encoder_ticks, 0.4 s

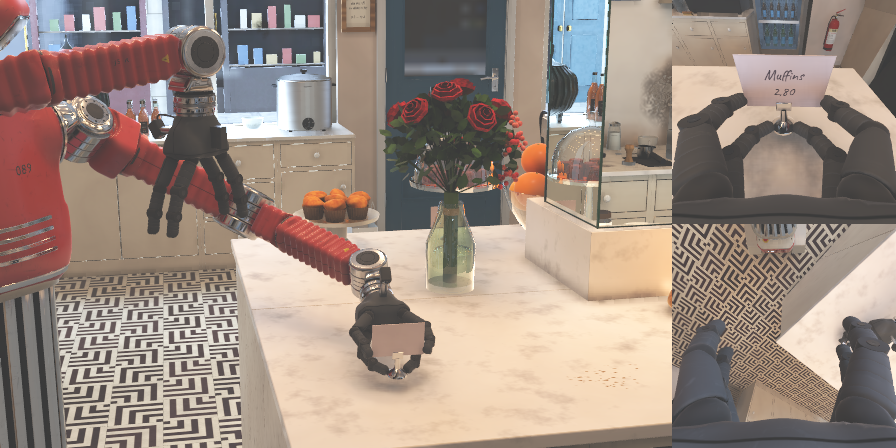R joints 110 5 -89 75 107 -97 -19, 498 56 307, 0 0 -100, 0 100 0, 126, tips 18 -74 147, 18 74 147, -18 74 147, -18 -74 147. L joints 41 48 -47 67 -46 36 -173, 679 306 48, 66 -68 -33, -72 -70 0, 80, tips 18 47 146, 18 -49 146, -18 -20 146, -18 19 146. Torso joints 497. Camera 1429 -926 604, -56 80 -23, 82 57 -1
3295,2101,1039,2899,3261,942,1836,126,18,-74,147,18,74,147,-18,74,147,-18,-74,147,2519,2597,1508,2811,1520,2456,83,80,18,47,146,18,-49,146,-18,-20,146,-18,19,146,497

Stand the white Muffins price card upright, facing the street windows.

3297,2101,1039,2899,3262,942,1836,126,18,-74,147,18,74,147,-18,74,147,-18,-74,147,2429,2491,1737,2759,1350,2549,90,65,18,38,146,18,-35,146,-18,-6,142,-18,8,143,496
